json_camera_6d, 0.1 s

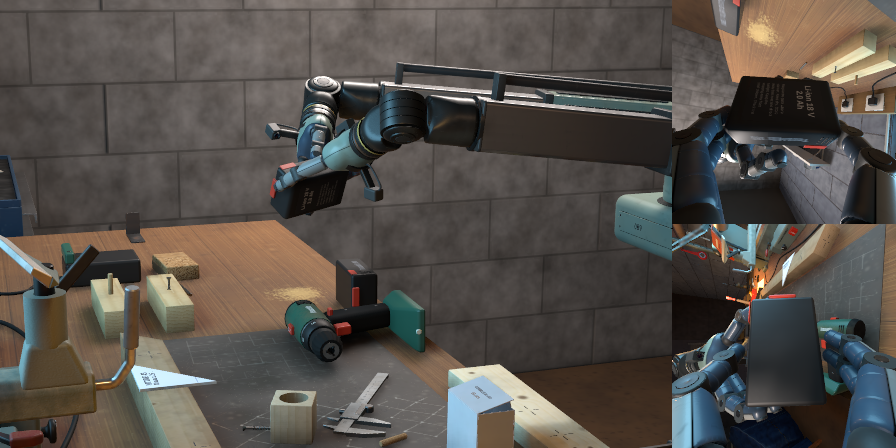R -42 -69 1751, -7 62 -78, -22 76 61, 87, tips 0 -53 145, 12 52 147, -12 52 147. L -31 -75 1720, -50 29 82, -79 24 -57, 106, tips 0 62 146, 12 -62 147, -12 -62 147. Camera 542, 0 -98 -21
{"right": {"position": [-0.042, -0.069, 1.751], "rotation": [-0.974, -0.214, -0.080, -0.217, 0.759, 0.614], "gripper": 0.087, "thumb": [0.000, -0.053, 0.145], "index": [0.012, 0.052, 0.147], "middle": [-0.012, 0.052, 0.147]}, "left": {"position": [-0.031, -0.075, 1.720], "rotation": [0.361, 0.926, -0.109, -0.787, 0.240, -0.568], "gripper": 0.106, "thumb": [0.000, 0.062, 0.146], "index": [0.012, -0.062, 0.147], "middle": [-0.012, -0.062, 0.147]}}

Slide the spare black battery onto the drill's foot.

{"right": {"position": [-0.037, -0.090, 1.781], "rotation": [-0.974, -0.207, -0.093, -0.218, 0.744, 0.631], "gripper": 0.075, "thumb": [0.000, -0.040, 0.146], "index": [0.012, 0.041, 0.147], "middle": [-0.012, 0.041, 0.147]}, "left": {"position": [-0.029, -0.059, 1.699], "rotation": [0.378, 0.920, -0.105, -0.775, 0.252, -0.579], "gripper": 0.091, "thumb": [0.000, 0.031, 0.147], "index": [0.012, -0.034, 0.148], "middle": [-0.012, -0.035, 0.148]}}
